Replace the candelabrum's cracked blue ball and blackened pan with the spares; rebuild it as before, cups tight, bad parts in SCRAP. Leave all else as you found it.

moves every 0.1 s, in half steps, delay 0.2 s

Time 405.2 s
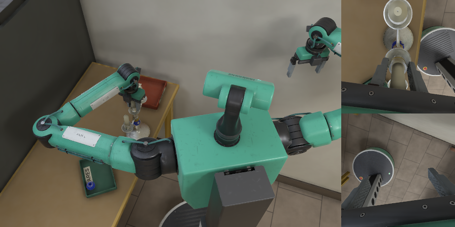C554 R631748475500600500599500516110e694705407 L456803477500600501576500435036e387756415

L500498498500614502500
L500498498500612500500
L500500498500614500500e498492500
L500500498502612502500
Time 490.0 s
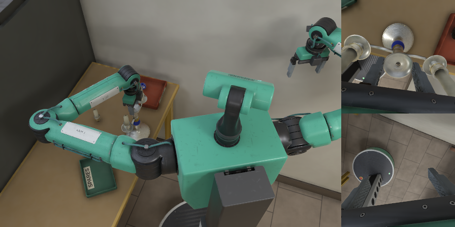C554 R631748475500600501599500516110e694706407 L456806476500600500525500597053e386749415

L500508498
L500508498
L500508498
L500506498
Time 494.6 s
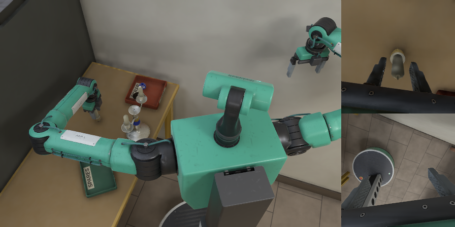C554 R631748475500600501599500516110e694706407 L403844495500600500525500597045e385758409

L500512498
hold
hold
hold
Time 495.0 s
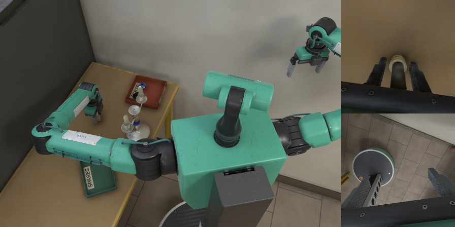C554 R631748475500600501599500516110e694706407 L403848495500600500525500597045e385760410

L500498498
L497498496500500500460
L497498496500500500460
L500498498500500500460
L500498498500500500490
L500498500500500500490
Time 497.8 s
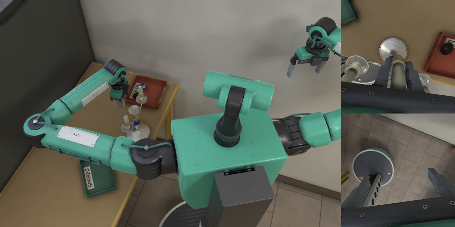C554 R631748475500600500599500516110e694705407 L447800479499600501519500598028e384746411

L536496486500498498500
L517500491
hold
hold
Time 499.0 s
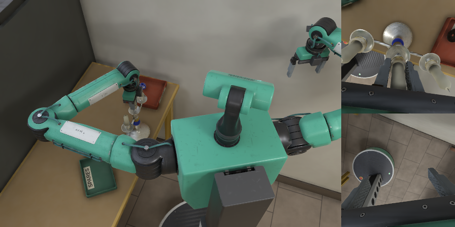C554 R631748475500600501599500516110e694706407 L456799476500600500518500598028e386746415

hold
L500500498
L500502498
L500506498
L500508498
L500508498
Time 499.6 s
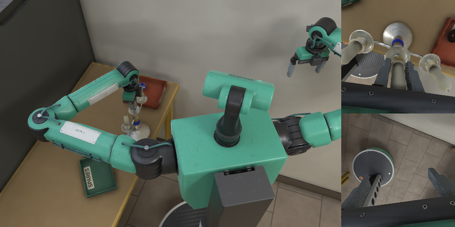C554 R631748475500600501599500516110e694706407 L456800476500600500518500598028e386746415

L500508498
L501508496
L501506496
L502502498
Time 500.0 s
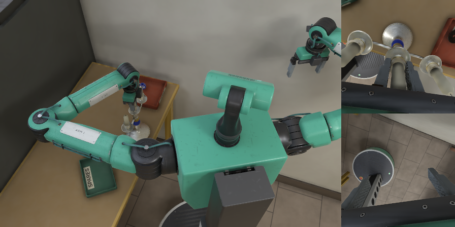C554 R631748475500600501599500516110e694706407 L456802476500600500518500598028e386747415

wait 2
L502502498500528500500
L502500498500560500500
L502500498500586500500e500498502
L502500498500600502500
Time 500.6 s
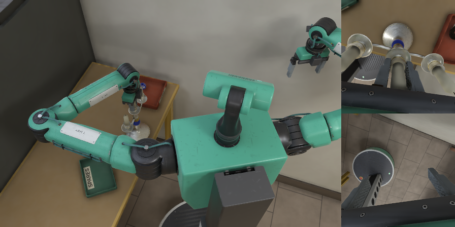C554 R631748475500600501599500516110e694706407 L456802476500600500537500593028e386748415

L502500498500606502500
L502500498500608500500e500500502
L502500498500608500500
L502500498500608502500
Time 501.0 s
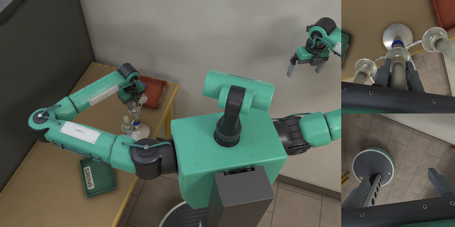C554 R631748475500600501599500516110e694705407 L456802476500600500590500543028e386747415

L502500498500608500500e498496500
L500500498500608500500
L500500498502608502500
L500500498502608502500
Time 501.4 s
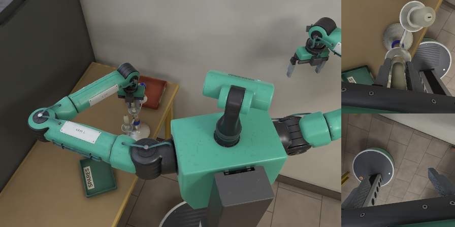C554 R631748475500600501599500516110e694706407 L456802476500600500594500466028e386747416

L500500498500608502500e501494504
L500500498500608502500
L500500498502608502500
L500500498502608502500
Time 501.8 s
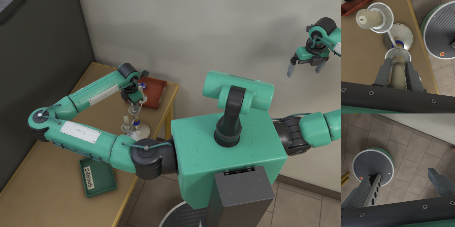C554 R631748475500600501599500516110e694706407 L456802476500600500543500410028e386746415

L500500498502608502500
L500500498502608502500e500494502
L500500498502608502500
L500500498502608502500
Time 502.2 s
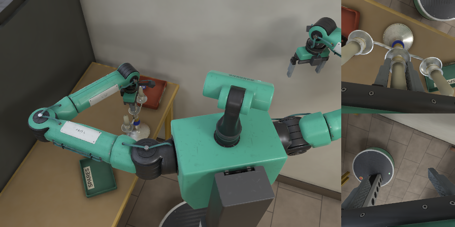C554 R631748475500600500599500516110e694706407 L456802476500600499466499406028e386746416

L500500498502608500500
L500500498502608500500
L500500498502608500500e500496500
L500500498502610500500
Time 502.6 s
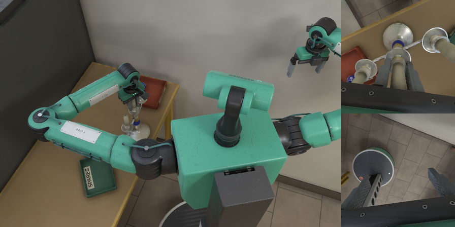C554 R631748475500600501599500516110e694706407 L456802476500600500410500457028e386746416

L500500498502610500500
L500500498502606500500
L500500498502592500500
L502500498502574500500
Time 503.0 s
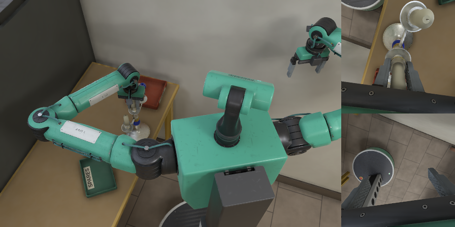C554 R631748475500600501599500516110e694706407 L456802476500600500406500534028e386746415

L502500498500544500500e498496500
hold
hold
hold
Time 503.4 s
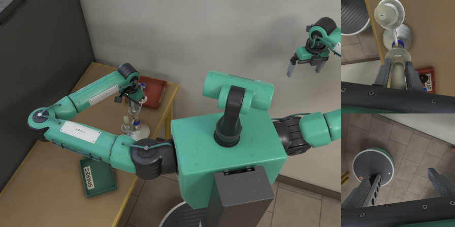C554 R631748475500600501599500516110e694706407 L456802476500600500423500564028e386746415

L500498498500500500500
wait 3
L500500498500470500510
L500500498500438500508
L500500498500412500500
L500500498502396500500
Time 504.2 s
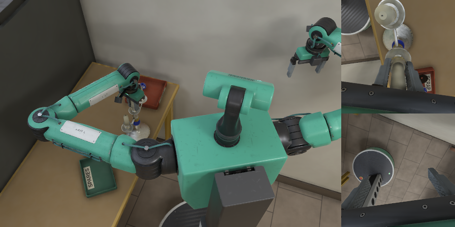C554 R631748475500600501599500516110e694706407 L456803476500600500415500553038e386746415

L500498498502388500500e503498504
L500498498500386498500
L500498498500386498500
L500500498500388500500
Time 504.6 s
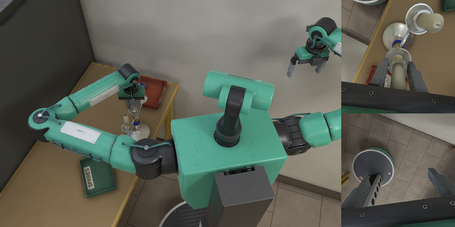C554 R631748475500600501599500516110e694706407 L456803476499600500402499481036e386746415

L500498498500388500500e500498502
L500498498500388500500
L500498498500386500500
L500500498502386500500e498500498
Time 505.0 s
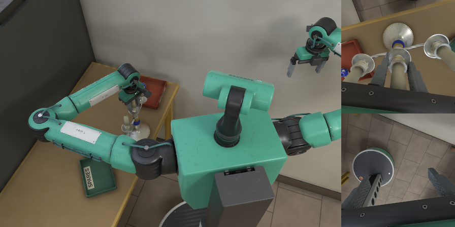C554 R631748475500600500599500516110e694705407 L456803476500600500447500415036e386746415

L500500498502388498500
L500498498500388498500
L500498498500388500500
L500500498500386500500e500500502
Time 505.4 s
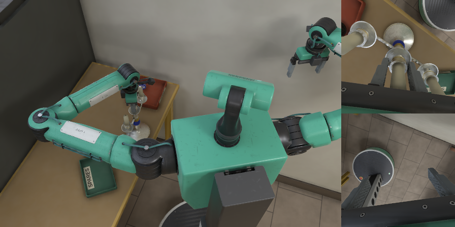C554 R631748475500600500599500516110e694706407 L456803476500600500526500403036e386747415

L502500498500386500500
L500498498500386500500
L499498496500388500500e500496502
L500498498502388500500
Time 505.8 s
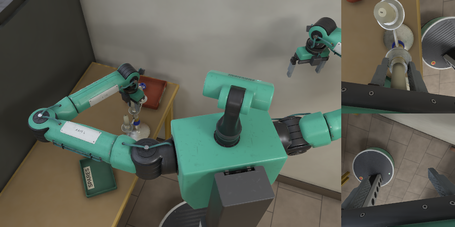C554 R631748475500600501599500516110e694706407 L456803476500600500588500453036e386747416

L500498498502388500500
L500498498500388498500
L500498498500388498500
L500498498500388500500e500500502
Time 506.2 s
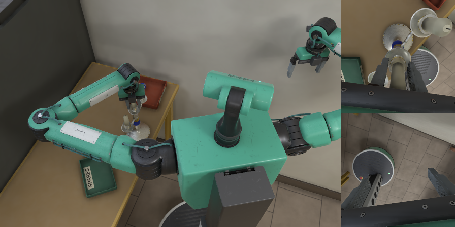C554 R631748475500600500599500516110e694706407 L456803476500600500595500532036e386747415

L500500498500388500500
L500500498500386500500
L500500498500386500500e498498500
L500498498500390500500
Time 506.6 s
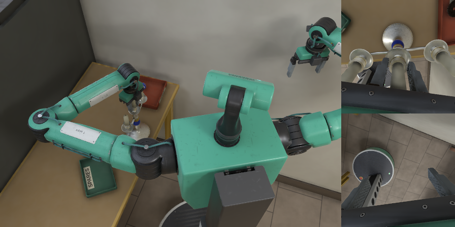C554 R631748475500600501599500516110e694705407 L456803476500600500541500591036e386748415

L500498498500404500500
L500498498500428498464
L500498498500484498500
L500498498500542500500
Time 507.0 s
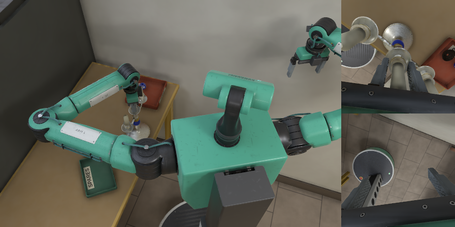C554 R631748475500600501599500516110e694706407 L456803476500600500469500595036e386748415

L500498498500584502500e501492504
L500498498500604502500
L500498498500612502500
L500498498500612500500
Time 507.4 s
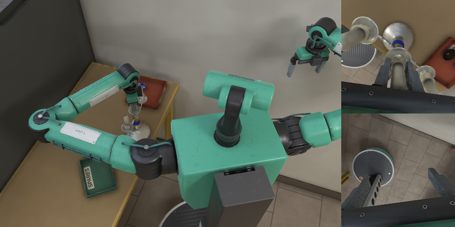C554 R631748475500600501599500516110e694706407 L456803476500600500503500600028e386747415

L500498498500612502500
L500498498502614502500e503496504
L500498498502614500500
L500498498502614500500
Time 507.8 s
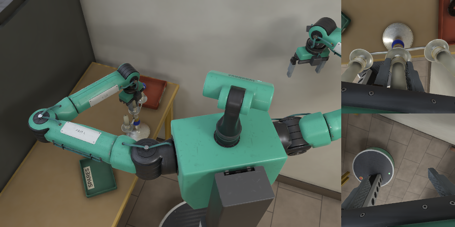C554 R631748475500600501599500516110e694706407 L456803476500600500575500567028e386747415

L500498498502612500500
L500498498502612500500e500494500
L500498498502612500500
L500498498502614500500
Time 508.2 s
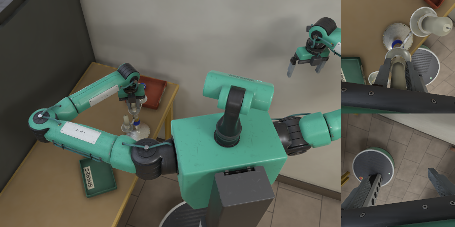C554 R631748475500600500599500516110e694706407 L456803476500600500600500491028e386747415

L500498498502614500500
L500498498502614500500
L500498498502612500500e500498500
L500498498502612500500
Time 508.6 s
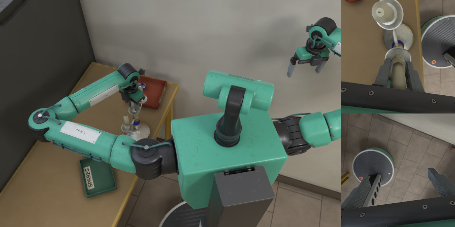C554 R631748475500600501599500516110e694706407 L456803476500600499561500421028e386747415

L500498498502612500500
L500498498502612500500e500496500
L500498498502612500500
L500498498502614500500
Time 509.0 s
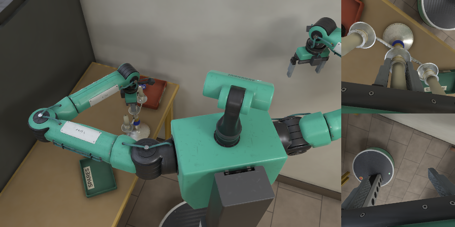C554 R631748475500600500599500516110e694706407 L456803476500600499484499401028e386747415

L500498498502612500500
L500498498502612500500e500496500
L500498498502612500500
L500498498502612500500
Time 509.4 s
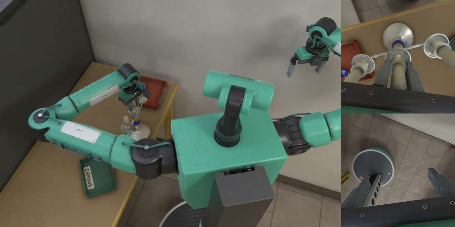C554 R631748475500600501599500516110e694706407 L456803476500600500417499444028e386747416

L500498498502614500500
L500498498502610500500e500496500
L500498498502596500500
L500498498502578500500
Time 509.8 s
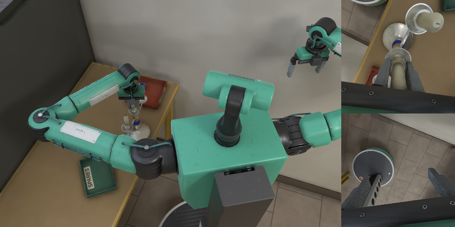C554 R631748475500600501599500516110e694706407 L456803476500600500403500523028e386746416

L500498498502546500500
hold
L500498498500502500500
hold
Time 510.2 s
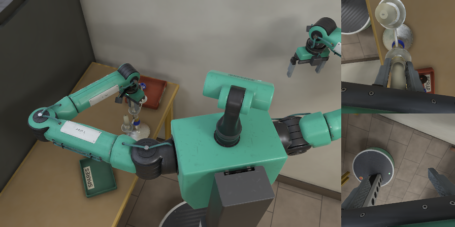C554 R631748475500600501599500516110e694706407 L456803476500600500423500563028e386746415

hold
L500498498502470500510
L500498498502438500508
L500498498500412500500e498498500
L500500498500398498500
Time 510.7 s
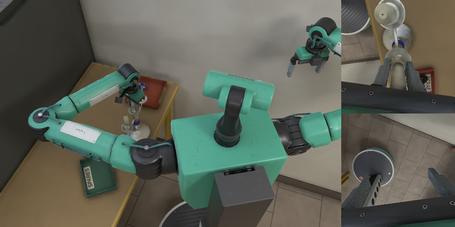C554 R631748475500600501599500516110e694706407 L456803476500600500415500552038e386747415

L500500498500390498500
L500500498500388500500e498500500
L500498498500386500500
L500498498500386500500
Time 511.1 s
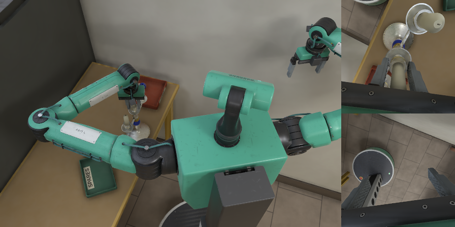C554 R631748475500600500599500516110e694706407 L456803476500600500402500481036e386747415

L500498498500388498500
L500498498500388498500e500500500
L499498496500388500500
L499500496500388500500
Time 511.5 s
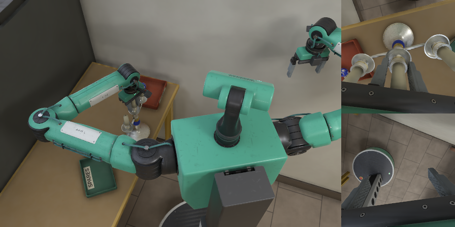C554 R631748475500600500599500516110e694706407 L456803477500600500447500415036e386747415

L500500498500386500500e500500502
L500498498500386500500
L500498498502388500500
L500500498502388500500e498500498
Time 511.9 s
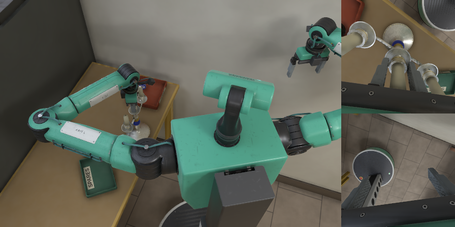C554 R631748475500600501599500516110e694705407 L456803476500600500526500404036e386747415

L500498498500388500500
L500498498500388498500
L500498498500388498500
L500498498500388500500e500500502
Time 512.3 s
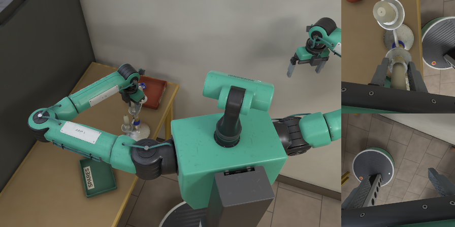C554 R631748475500600501599500516110e694706407 L456803476500600500588500453036e386747415

L500498498500386500500
L502498498500386500500
L500500498500388500500e500500502
L500498498500388500500
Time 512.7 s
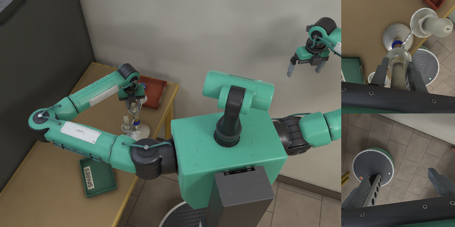C554 R631748475500600501599500516110e694706407 L456803476500600500595500533036e386748415

L500498498500388500500
L500500498500388500500e498500500
L500500498500388500500
L500498498500390500500
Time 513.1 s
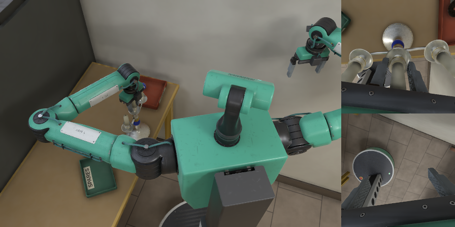C554 R631748475500600501599500516110e694706407 L456803476500600500541500591036e386748415

L500498498500402500500
L500498498500422500500
L500498498500454500500
hold
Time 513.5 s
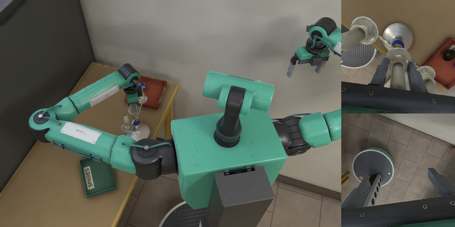C554 R631748475500600501599500516110e694706407 L456803476499600500469500595036e386748416

hold
L500498498502500500464
hold
hold
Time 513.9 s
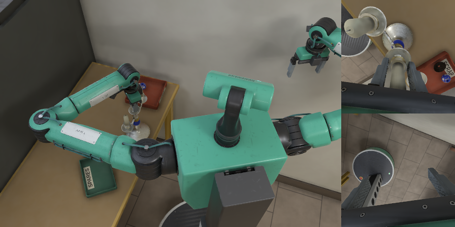C554 R631748475500600501599500516110e694706407 L456803476499600500456500590036e386749415

L500500498
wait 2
L500500498500530500500e500492502
L500502498500562500500
L500504498500588500500
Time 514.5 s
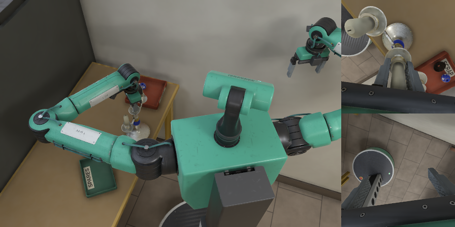C554 R631748475500600501599500516110e694706407 L456803476500600500458499591028e386748415

L500504498500598500500
L500506498500582500500
L500506498500556500500
L500506498500540500500
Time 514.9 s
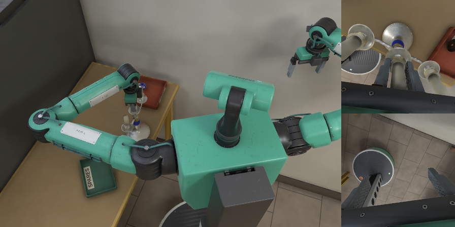C554 R631748475500600501599500516110e694706407 L456803476500600500519500598028e386748415

L500506498500538500500e503496504
L500508498500538500500
L500508498500542502500
L500510498500568502500
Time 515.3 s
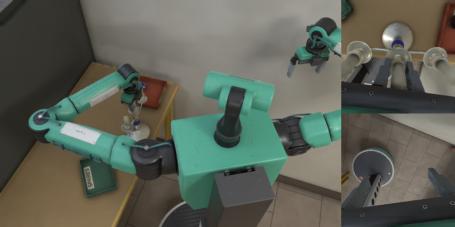C554 R631748475500600501599500516110e694705407 L456803476500600500548500588028e386747415

L500510498500596500500
L500510498500610500500
L500510498500612500500e503498504
L500510498500612500500e503496504
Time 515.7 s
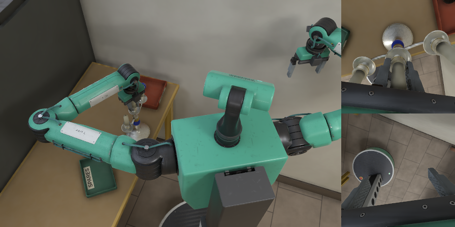C554 R631748475500600501599500516110e694705407 L456803476500600500587500549028e386748415

L500510498500614502500e500498502
L500512498500612502500
L500510498500608500500
L500510498500584500500
